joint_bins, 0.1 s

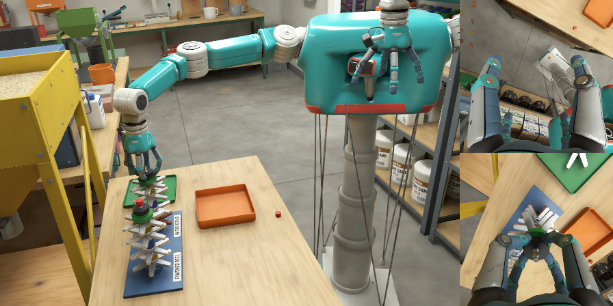R joints 56 78 -63 52 97 -82 -116, 457 -656 1062, 0 0 -100, -19 98 0, 31, tips 0 -20 122, 20 0 123, 0 25 123, -25 0 123. L joints 111 24 -68 75 -70 101 -13, 417 -18 1305, 0 0 -100, 0 -100 0, 126, tips 0 73 123, 73 0 123, 0 -73 123, -73 0 123. Torso joints 592. Base. Camera 1358 -209 1597, -87 -19 -46, -17 98 -8

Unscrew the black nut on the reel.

127 128 131 128 126 127 89 33 128 128 128 128 128 128 128 128 128 128 128 128 128 128 128 128 128 128 128 255 128 128 128 128 128 128 128 128 128 128 128 128 128 128 128 128
